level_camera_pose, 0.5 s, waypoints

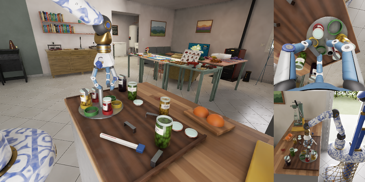R -136 218 593, 0 100 1, -86 0 51, 48, tips 0 -33 147, 26 15 146, -28 17 147. Base. Camera 366, 1 38 93, 100 -3 0
R466555398500600501414500551048t500500500i500500500m500500500 B500500500

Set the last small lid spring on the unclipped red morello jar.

R464562390500600500409500541047t500501500i501501500m501498500
